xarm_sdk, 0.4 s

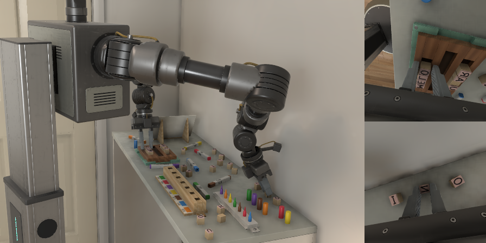R 510 -412 25, 40 -18 -90, -41 -91 0, 19. L 409 148 41, -9 -26 -96, 95 -33 0, 26. Base. Camera -524 -1244 597, 60 75 -26, 78 -62 3
right.set_servo_cartesian([509.6, -412.4, 25.2, 180.0, -26.3, -24.0])
right.set_gripper_position(145)
left.set_servo_cartesian([408.7, 147.7, 40.7, 180.0, 16.2, 71.0])
left.set_gripper_position(199)
base.move(0.0, 0.0, 0.0)

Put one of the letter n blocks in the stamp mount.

right.set_servo_cartesian([508.9, -411.8, 58.7, 180.0, -26.3, -24.0])
right.set_gripper_position(61)
left.set_servo_cartesian([425.3, 137.9, 74.4, 180.0, 16.2, 75.0])
left.set_gripper_position(223)
base.move(0.1, 0.0, 0.0)
